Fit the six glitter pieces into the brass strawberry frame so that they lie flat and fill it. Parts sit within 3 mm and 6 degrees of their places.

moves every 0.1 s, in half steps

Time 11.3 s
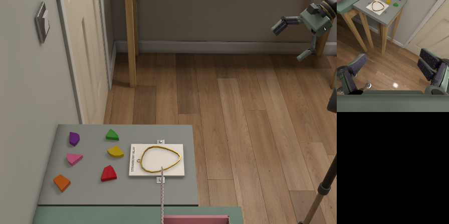C543 R599684525429567477453481586120e674728537

hold
R492500500502500498500e507490503
R481500498503500495500e517474505
R449500492508498490500e529436515
R414500489515498483500e529390531
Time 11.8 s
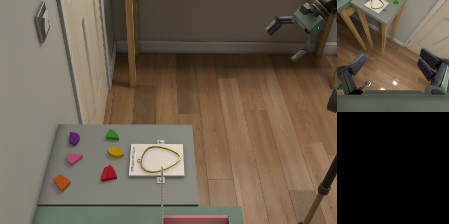C543 R592684524433571479452480585120e677722538

R383502487523500481500e490370551
R369502485529502484500e441378563
R360502483535504491500e408386559
R356500484538506497500
R354498482541506502500
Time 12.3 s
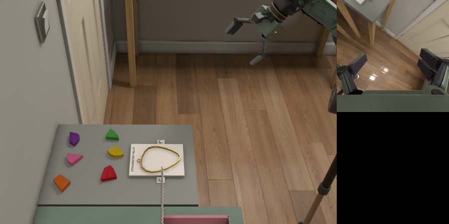C543 R559684520442581502450463579120e662690552

R356498484544506508500
R354496482547506513500
R352496483548506517500
R356496482547506519500
R360496483547506519500e365450478
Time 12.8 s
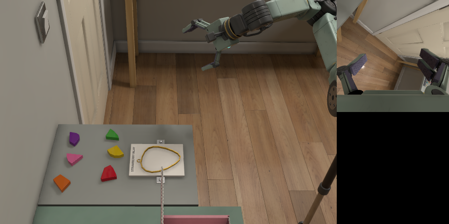C543 R522684517436568535460430559120e631667553

R387494486538504517500e387474477
R429496490525502513500
R466496494
R487498496505500505500
hold
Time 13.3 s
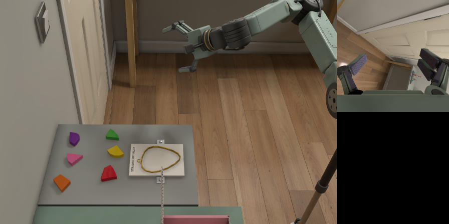C543 R509684515432556546466419548120e614662549

hold
hold
B504501505
B515503517
B530506534
B544510550
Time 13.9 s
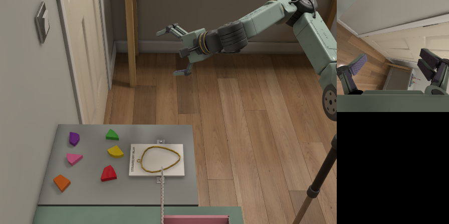C543 R502683507429556543464419547120e605663546

B555513562
B560515568
B560515569
B555514563
B546512553
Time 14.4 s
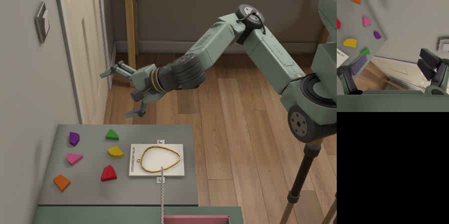C543 R466684456422556526454419537120e559662517

B534508539
B518504522
hold
R503496504
hold
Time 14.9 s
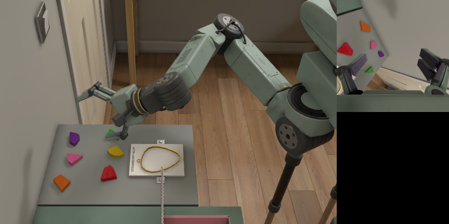C543 R458684437420556520452419534120e545662506

hold
hold
hold
R502504508500500492460
R502510522500500482460
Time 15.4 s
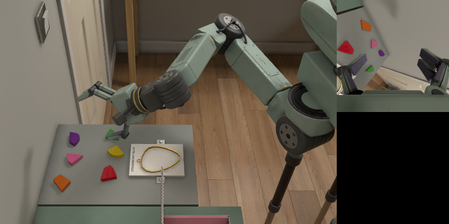C543 R458684439422559520449421534119e546662506

R505526546500500459460
R509544566499500441460
R511566577494498430460
R511584577490496429460
R510596573485494436463
